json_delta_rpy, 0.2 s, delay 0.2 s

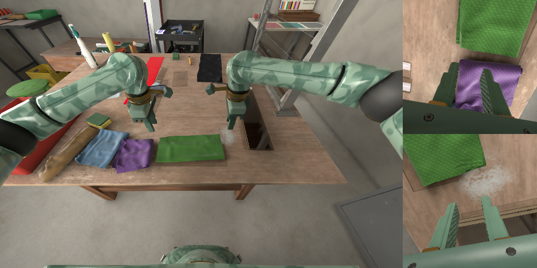R 554 -109 122, 2 0 -100, 100 -1 2, 31. L 539 185 124, 4 0 -100, -100 1 -4, 29. Base. Head 0 50. Camera 182 1 498, 64 0 -77, 0 -100 0

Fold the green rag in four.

{"right": {"position": {"x": -14.6, "y": 0.1, "z": -0.7}, "rotation": {"roll": -0.1, "pitch": 0.2, "yaw": -7.5}}, "left": {"position": {"x": 6.6, "y": -17.5, "z": -0.4}, "rotation": {"roll": -0.3, "pitch": 0.3, "yaw": -7.0}, "grip": 0.29}}
